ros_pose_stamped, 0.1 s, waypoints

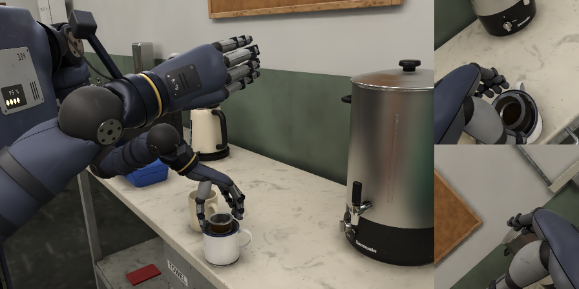R 513 -69 482, 2 100 1, 96 -2 29, 96, tips 15 -12 123, 21 106 124, 4 106 125, -13 107 122, -28 104 102. L 474 124 107, 11 -20 -97, -86 -51 1, 71, tips 15 -3 125, 21 -90 126, 4 -90 125, -12 -90 122, -28 -92 108. Camera 633 -652 531, -19 93 -30, 98 18 -6
right_pose: {position: {x: 0.5130, y: -0.0694, z: 0.4818}, orientation: {x: -0.427, y: -0.561, z: -0.574, w: 0.417}}
right_gripper: {position: 0.0960}
right_thumb: {thumb_x: 0.0149, thumb_y: -0.0120, thumb_z: 0.1231}
right_index: {index_x: 0.0211, index_y: 0.1056, index_z: 0.1242}
right_middle: {middle_x: 0.0039, middle_y: 0.1063, middle_z: 0.1253}
right_ring: {ring_x: -0.0125, ring_y: 0.1067, ring_z: 0.1216}
right_little: {little_x: -0.0281, little_y: 0.1043, little_z: 0.1022}
left_pose: {position: {x: 0.4740, y: 0.1236, z: 0.1069}, orientation: {x: 0.864, y: -0.491, z: 0.099, w: 0.059}}
left_gripper: {position: 0.0715}
left_thumb: {thumb_x: 0.0152, thumb_y: -0.0034, thumb_z: 0.1246}
left_index: {index_x: 0.0211, index_y: -0.0898, index_z: 0.1256}
left_middle: {middle_x: 0.0035, middle_y: -0.0899, middle_z: 0.1255}
left_ring: {ring_x: -0.0125, ring_y: -0.0898, ring_z: 0.1218}
left_little: {little_x: -0.0277, little_y: -0.0919, little_z: 0.1083}

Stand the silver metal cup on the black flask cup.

right_pose: {position: {x: 0.5126, y: -0.0684, z: 0.4825}, orientation: {x: -0.427, y: -0.561, z: -0.574, w: 0.417}}
left_pose: {position: {x: 0.4740, y: 0.1236, z: 0.1109}, orientation: {x: 0.866, y: -0.487, z: 0.100, w: 0.056}}
left_gripper: {position: 0.0720}
left_thumb: {thumb_x: 0.0154, thumb_y: -0.0028, thumb_z: 0.1246}
left_index: {index_x: 0.0211, index_y: -0.0900, index_z: 0.1256}
left_middle: {middle_x: 0.0036, middle_y: -0.0901, middle_z: 0.1255}
left_little: {little_x: -0.0277, little_y: -0.0919, little_z: 0.1086}
